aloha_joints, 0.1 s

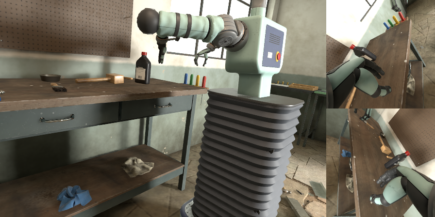R joints 48 66 -28 125 99 -88 47, 440 -187 1058, 0 0 -100, 77 64 0, 30, tips 13 18 104, 18 60 106, 4 61 106. L joints 62 76 -48 125 98 -72 45, 442 185 1059, 0 0 -100, -76 64 0, 30, tips 13 -18 104, 18 -61 105, 3 -61 105. Torso joints 285. Base. Camera -446 1066 1085, 67 -70 -23, -71 -70 9
[1.081, 1.333, -0.829, 2.179, 1.708, -1.257, 0.782, 0.37, 0.013, -0.018, 0.104, 0.018, -0.061, 0.105, 0.003, -0.061, 0.105, 0.840, 1.159, -0.495, 2.176, 1.728, -1.540, 0.815, 0.37, 0.013, 0.018, 0.104, 0.018, 0.060, 0.106, 0.004, 0.061, 0.106, 0.285, 0.000, 0.000, 0.000]

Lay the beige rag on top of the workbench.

[1.097, 1.306, -0.842, 2.156, 1.706, -1.274, 0.788, 0.37, 0.013, -0.018, 0.104, 0.018, -0.060, 0.105, 0.003, -0.060, 0.105, 0.829, 1.155, -0.488, 2.150, 1.733, -1.530, 0.783, 0.37, 0.013, 0.018, 0.105, 0.018, 0.061, 0.106, 0.004, 0.061, 0.106, 0.285, -0.016, 0.032, 0.002]
